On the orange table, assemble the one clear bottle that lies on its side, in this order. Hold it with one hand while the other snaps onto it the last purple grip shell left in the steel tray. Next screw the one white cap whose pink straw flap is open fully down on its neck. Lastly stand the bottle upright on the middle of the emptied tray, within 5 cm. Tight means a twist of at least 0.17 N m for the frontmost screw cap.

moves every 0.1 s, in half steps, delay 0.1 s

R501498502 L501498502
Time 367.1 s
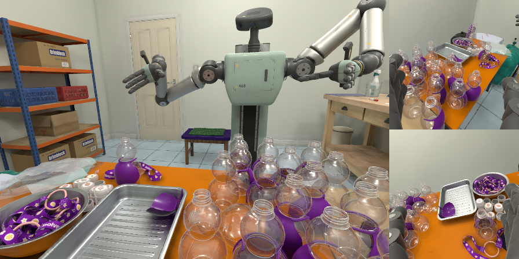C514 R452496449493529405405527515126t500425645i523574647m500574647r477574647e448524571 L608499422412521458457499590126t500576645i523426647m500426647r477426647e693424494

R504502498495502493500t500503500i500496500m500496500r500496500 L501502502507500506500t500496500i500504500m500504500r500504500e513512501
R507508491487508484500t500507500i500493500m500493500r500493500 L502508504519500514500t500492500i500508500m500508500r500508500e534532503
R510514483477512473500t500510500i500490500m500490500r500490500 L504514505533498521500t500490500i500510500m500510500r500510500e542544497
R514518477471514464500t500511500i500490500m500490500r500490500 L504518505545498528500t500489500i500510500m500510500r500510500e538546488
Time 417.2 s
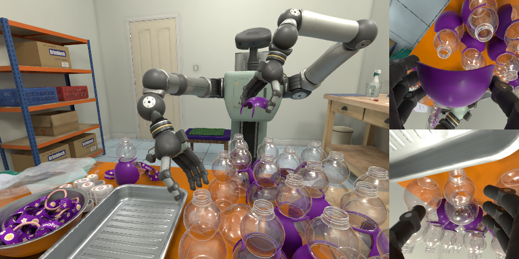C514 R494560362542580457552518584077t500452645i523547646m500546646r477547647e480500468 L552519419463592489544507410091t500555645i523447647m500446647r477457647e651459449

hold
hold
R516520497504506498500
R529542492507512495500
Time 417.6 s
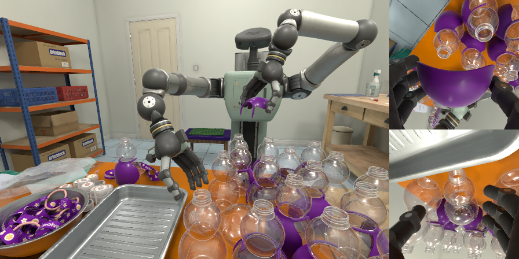C514 R494560362542580457552518584077t500452645i523547646m500546646r477547647e480500468 L552519419463592489544507410091t500555645i523447647m500446647r477457647e650460449

R536550487505512496500
R530548485503510497500
R526544484
R521536484500502500500t500502500i500498500m500498500r500499500
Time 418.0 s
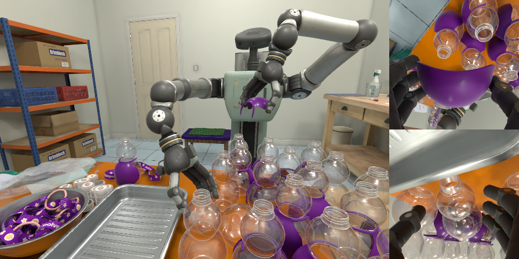C514 R500571359542580457559513580077t500452645i523547646m500546646r477547647e485506465 L552519419463592489544507410091t500555645i523447647m500446647r477457647e650460449

R519526488t500506500i500494500m500494500r500495500
R514520492
R506510499i500495500m500495500r500495500
Rt500505500i500495500m500495500r500495500
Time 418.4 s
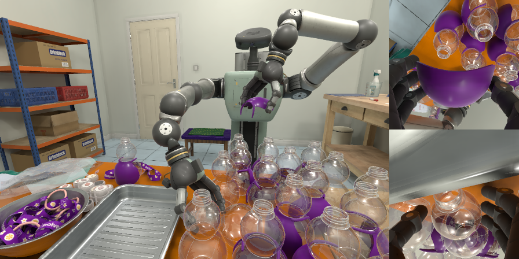C514 R504577355541580457559512580069t500455645i523542646m500542646r477544647e496510461 L552519419463592489544507410091t500555645i523447647m500446647r477457647e650459449

R502502504t500505500i500495500m500495500r500495500
Rt500505500m500495500r500495500
Rt500499500i500495501m500500501r500495500
Rt500499500i500495501m500501500r500500499
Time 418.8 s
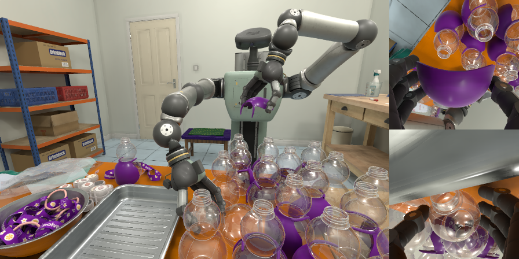C514 R504578355541580457559512580062t500459645i523539646m500539646r477539647e497510461 L552519419463592489544507410091t500555645i523447647m500446647r477457647e650460449

Ri500495501r500501500
Ri500495500r500501500
Ri500495500
Ri500495500
